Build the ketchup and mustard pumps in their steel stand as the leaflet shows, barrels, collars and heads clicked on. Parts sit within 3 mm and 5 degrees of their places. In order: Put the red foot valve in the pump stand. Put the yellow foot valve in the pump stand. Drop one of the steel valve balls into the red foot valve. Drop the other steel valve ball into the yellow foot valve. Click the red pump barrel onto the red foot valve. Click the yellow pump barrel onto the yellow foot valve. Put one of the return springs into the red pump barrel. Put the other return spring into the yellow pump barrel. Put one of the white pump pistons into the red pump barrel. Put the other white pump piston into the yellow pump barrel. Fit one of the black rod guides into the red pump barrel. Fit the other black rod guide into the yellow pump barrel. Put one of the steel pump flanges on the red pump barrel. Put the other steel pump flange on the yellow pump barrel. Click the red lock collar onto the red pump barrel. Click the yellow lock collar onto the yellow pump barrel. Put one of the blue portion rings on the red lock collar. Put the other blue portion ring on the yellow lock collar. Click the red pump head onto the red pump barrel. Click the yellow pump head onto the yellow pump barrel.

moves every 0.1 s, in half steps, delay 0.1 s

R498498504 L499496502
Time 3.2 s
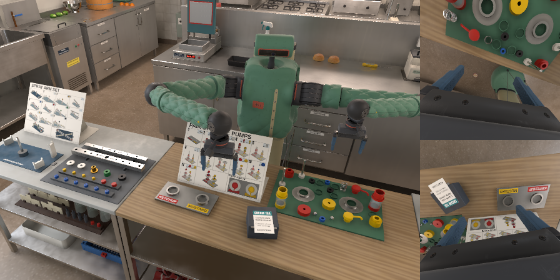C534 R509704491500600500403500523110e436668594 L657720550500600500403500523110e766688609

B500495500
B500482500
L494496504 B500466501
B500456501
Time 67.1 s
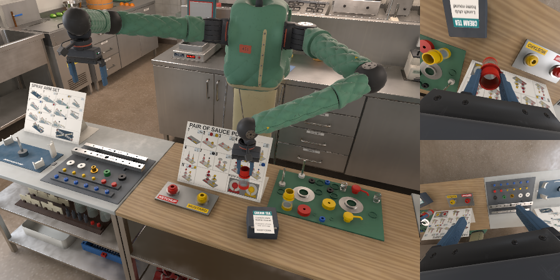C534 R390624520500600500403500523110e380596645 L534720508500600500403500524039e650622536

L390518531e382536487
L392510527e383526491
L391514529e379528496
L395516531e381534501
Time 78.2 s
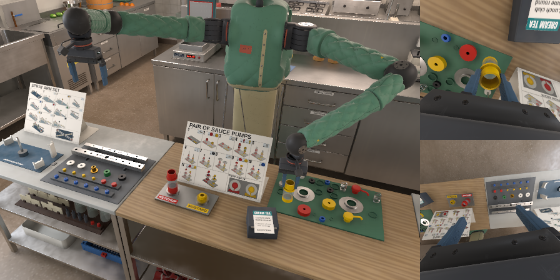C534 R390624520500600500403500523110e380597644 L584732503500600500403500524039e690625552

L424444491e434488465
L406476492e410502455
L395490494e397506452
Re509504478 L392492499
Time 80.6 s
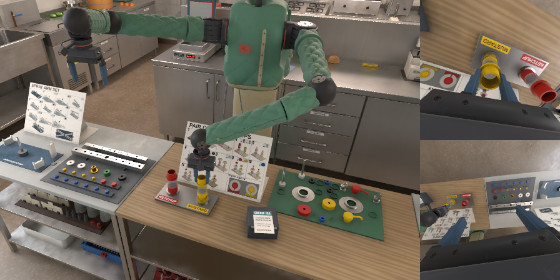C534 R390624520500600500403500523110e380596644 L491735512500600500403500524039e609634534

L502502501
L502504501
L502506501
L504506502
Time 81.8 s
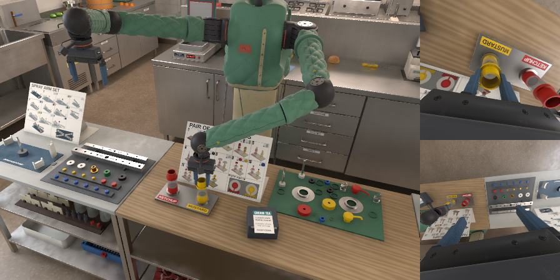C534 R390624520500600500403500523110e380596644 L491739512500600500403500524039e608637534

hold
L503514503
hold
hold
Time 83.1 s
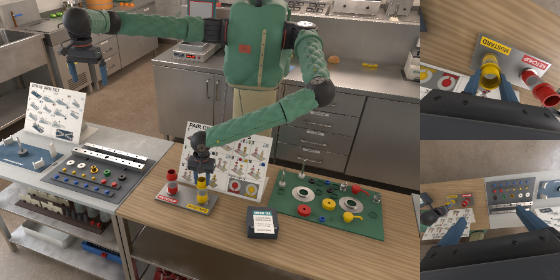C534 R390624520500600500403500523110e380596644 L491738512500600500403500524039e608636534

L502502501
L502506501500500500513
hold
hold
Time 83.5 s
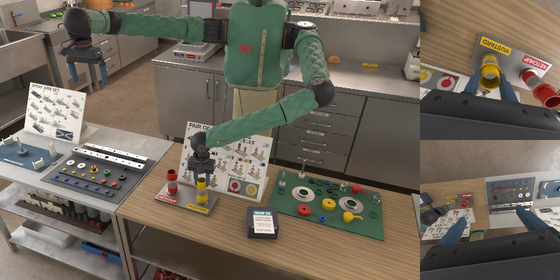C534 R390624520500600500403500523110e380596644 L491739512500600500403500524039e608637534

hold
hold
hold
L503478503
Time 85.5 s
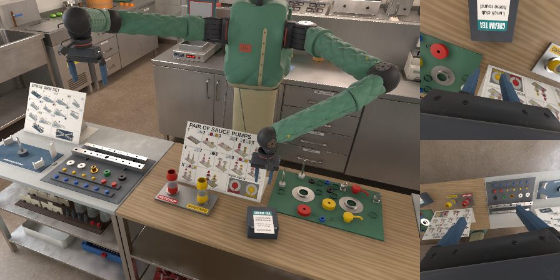C534 R390624520500600500403500523110e380595645 L559729504500600500403500524044e668624541

L611506498e574504535
L615512499e574508536
L614510501e570506539
L615512504e568506540
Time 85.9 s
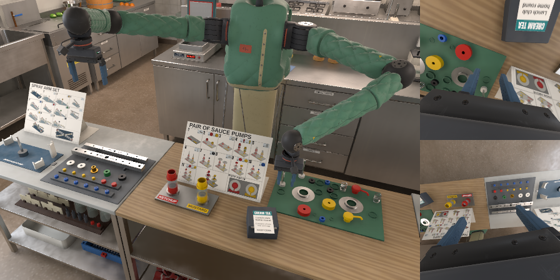C534 R390624520500600500403500523110e380596644 L583732504500600500403500524044e687624550

L613506505e566502544
L615514508e564510545
L611510508e561502546
L613512509e561508551
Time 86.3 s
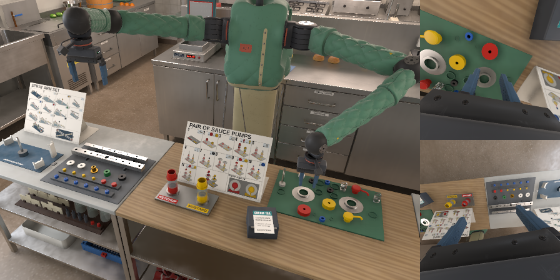C534 R390624520500600500403500523110e380596645 L606734505500600500403500524044e704624561

L610508510e559502552
L615512514e554506552
L614512516e552508553
L611510515e546504551
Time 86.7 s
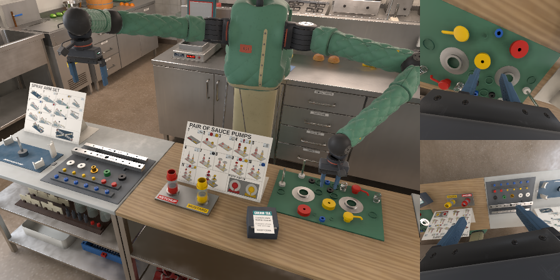C534 R390624520500600500403500523110e380596644 L630737507500600500403500524044e719624574

L611510515e545500553
L612510515e543502554
L612510517e539504553
L610510516e535502551
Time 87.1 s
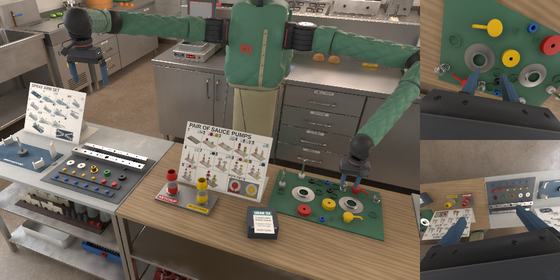C534 R390624520500600500403500523110e380597644 L653740510500600500403500524044e731625589

L612510515e532504550
L611510513
L609516514
L598526514
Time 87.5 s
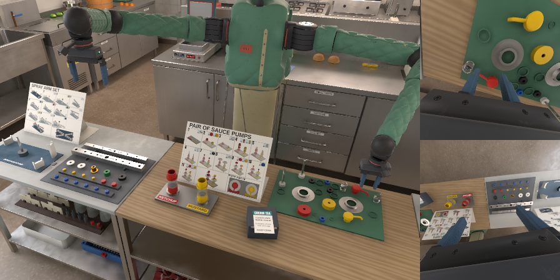C534 R391623520500600500403500523110e381596644 L676743513500600500403500524044e739625602

L579532513
L550532510
L520524504
L501512503
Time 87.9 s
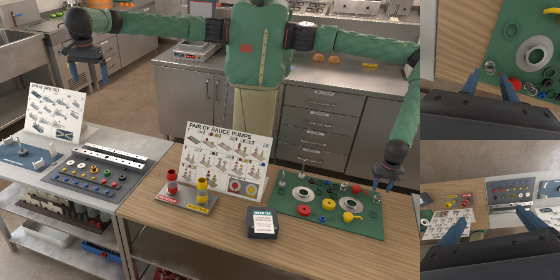C534 R391623520500600500403500523110e381596644 L691749515500600500403500524044e743626609

hold
hold
hold
hold
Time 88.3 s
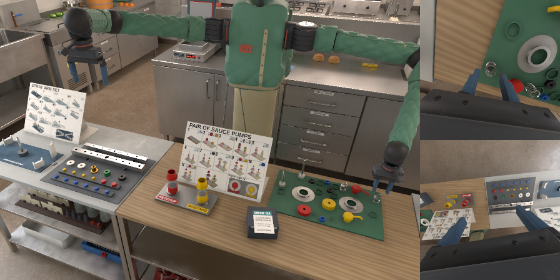C534 R391624520500600500403500523110e381596644 L691751515500600500403500524044e743627609

L499496502
L497496501
L495496502
hold
hold
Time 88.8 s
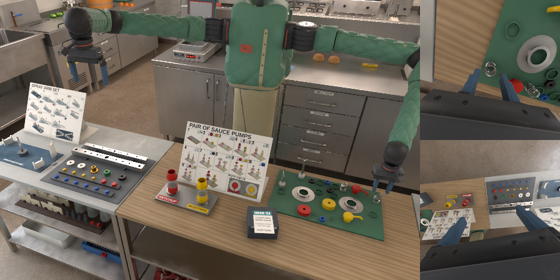C534 R391624520500600500403500523110e381596644 L691751515500600500403500524044e742627609

hold
L499510502
L498526504
L498530504e484504470
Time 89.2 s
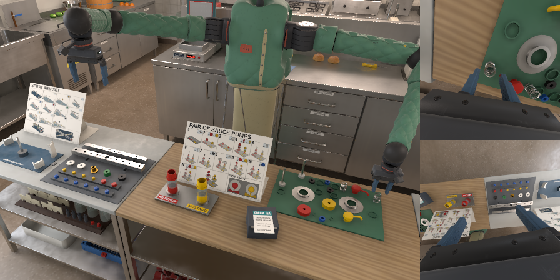C534 R391623520500600500403500523110e381596644 L690752515500600500403500524044e742627608

L499524502e485504472
L498510499e486502475
hold
hold
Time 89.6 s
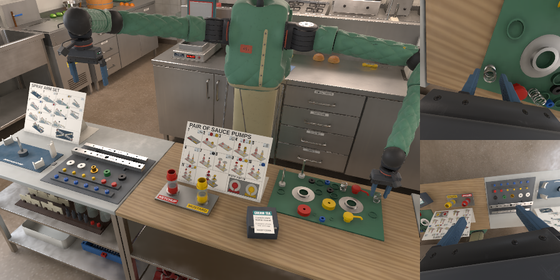C534 R391624519500600500403500523110e381597644 L690757515500600500403500524044e741628605

L498496504498500499473
hold
hold
hold
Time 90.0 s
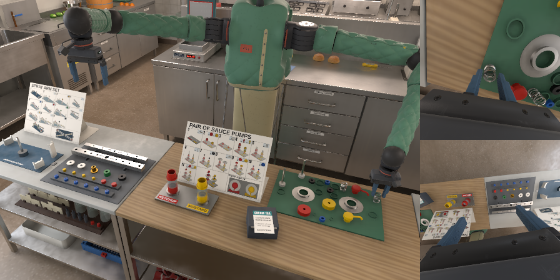C534 R391623520500600500403500523110e381596644 L690757515500600500403500524027e741628605

hold
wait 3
L497478501
L488458502
L462442502
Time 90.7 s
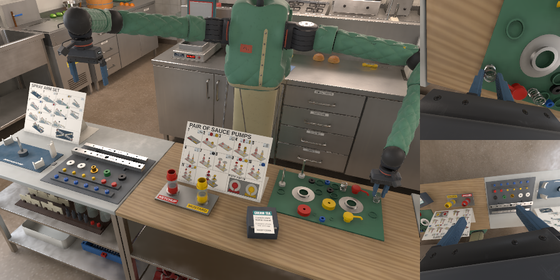C534 R391624520500600500403500523110e381596644 L690756515500600500403500524027e741627606

L433438501
L408446499
L391458497e466494439
L384472498502500501500e459494430
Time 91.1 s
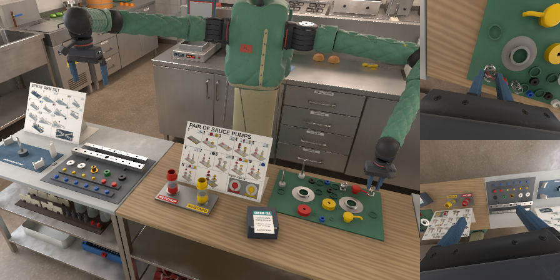C534 R391623520500600500403500523110e380596644 L678745514500600499403501524027e741626605

L385476496e455494426
L386478499
L384478498
L386478499
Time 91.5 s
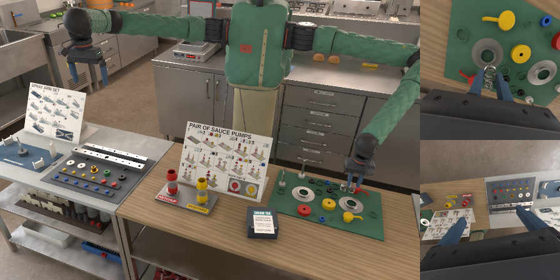C534 R391624519500600500403500523110e381596644 L654740513500600500403500524027e733625593

L383478500e437500421
L389478498e433496421
L387478497e430494422
L384478498e424498422
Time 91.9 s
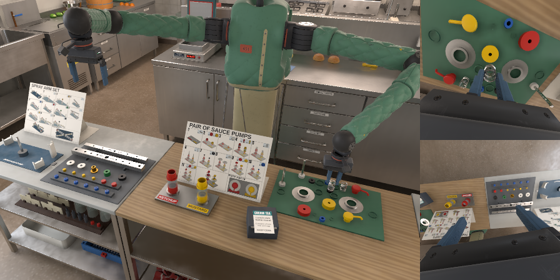C534 R390624520500600500403500523110e380596644 L631736512500600500403500523027e723624579

L386478499e421500425
L384478498499500502500e417504428
L389480498e416504431
L388480500e407502430
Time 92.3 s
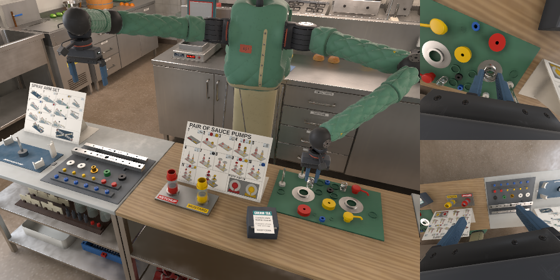C534 R390624520500600500403500523110e380596644 L606732511500600500403500523027e709623565

Re510506476 L392482501
L388476500e406506440
L389478502e404508444
Re508506480 L389486509e399514446
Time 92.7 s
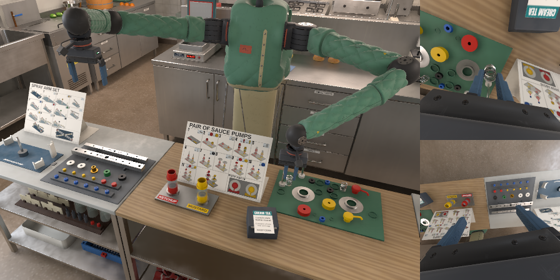C534 R390623519500600500403500523110e380596644 L582728510500600500403500523027e692622553

L390480505e397508452
Re508494480 L389480507e395506455
L390488511e392514458
L388488511e392514463
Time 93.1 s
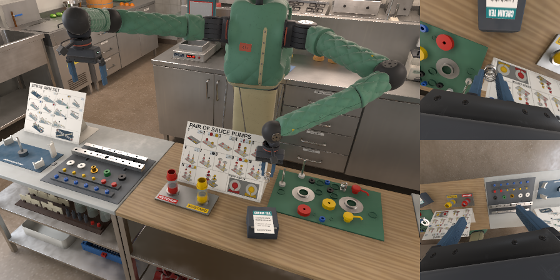C534 R390623520500600500403500523110e380595645 L558725511500600500403500523027e672622543

L389480509e388510468
Re509504478 L388486515e386512473
L390486516e389512476
L390488516e389514481
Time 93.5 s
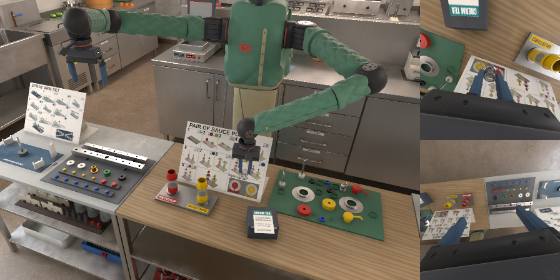C534 R390624520500600500403500523110e380595645 L534723513500600500403500523027e651623536

L389484518
L388488521
L391486518e381516495
L392488521e382514499
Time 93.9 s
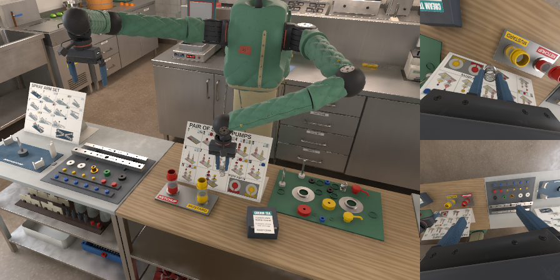C534 R390624520500600500403500523110e381597644 L510721517500600500403500523027e630624533

L388486521e377514504
L389490524e380522509
L388484520e382520515
L392490521e380524520
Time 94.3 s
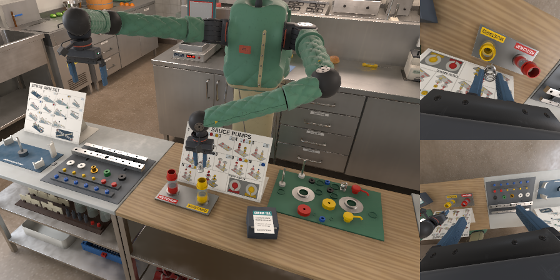C534 R390624520500600500403500523110e380596644 L486719521500600500403500523027e608625533

L394496522e382526525
L401504520e387530530
L415516517e397536531
L449520509
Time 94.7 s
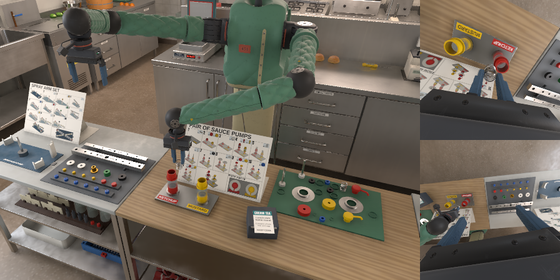C534 R390624520500600500403500523110e380596644 L464719525500600500403500523027e586628538

L481520505
L502512501
hold
hold
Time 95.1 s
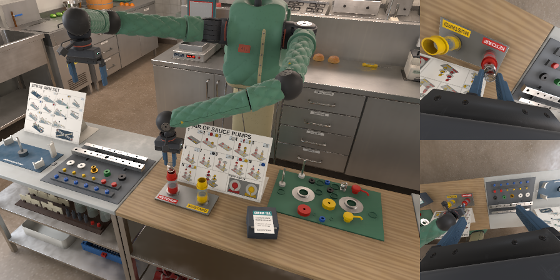C534 R390624520500600500403500523110e380596644 L456723526500600500403500524027e579631540

L501496503
hold
hold
L504496502
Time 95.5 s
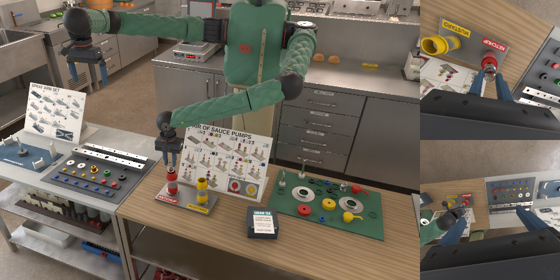C534 R390624520500600500403500523110e380596644 L456723526500600500403500524027e578631540

L506496502
hold
hold
L504498502
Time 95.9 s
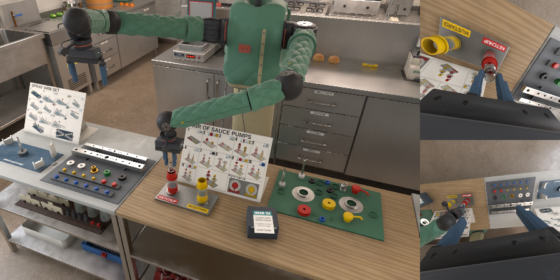C534 R390624520500600500403500523110e380596644 L457723526500600500403500524027e579631540

hold
hold
L503500503
L503506503
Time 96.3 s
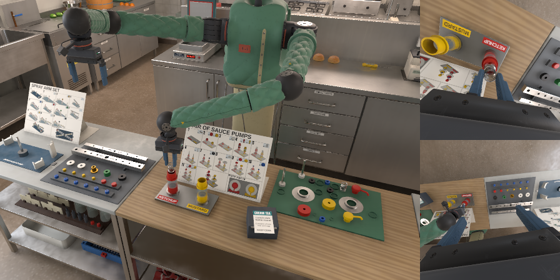C534 R390624520500600500403500523110e380596644 L457723526500600500403500524027e579631540

L503508503
L502508501
L502508501
L504508502
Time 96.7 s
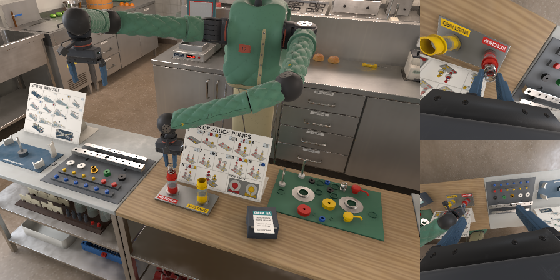C534 R390624520500600500403500523110e380596644 L457725526500600500403500524027e578633540

L503508503
L504508502
L502508501
L502508501
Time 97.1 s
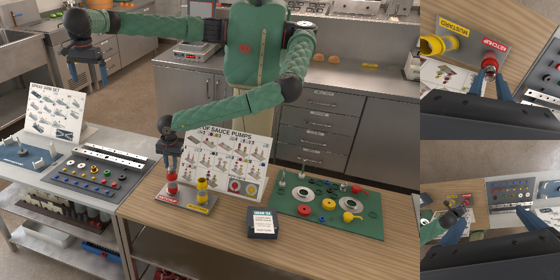C534 R390624520500600500403500523110e380596644 L457728526500600500403500524027e578634540

L501508503
L503508503
L503508503
L504508502
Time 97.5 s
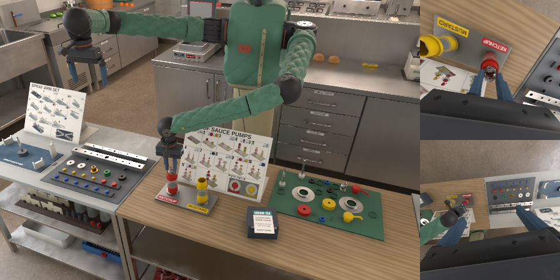C534 R390624520500600500403500523110e380596644 L457730526500600500403500524027e578636541

L502508501
L502506501
hold
hold
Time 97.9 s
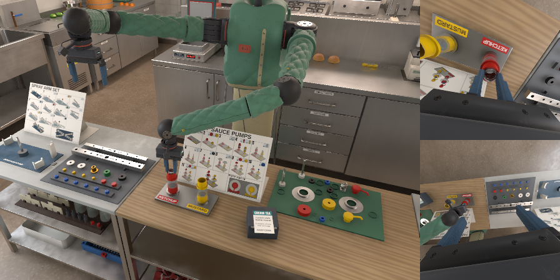C534 R390624520500600500403500523110e380596644 L457733526500600500403500524027e578638541

L503496503
hold
hold
L502496501501500498513
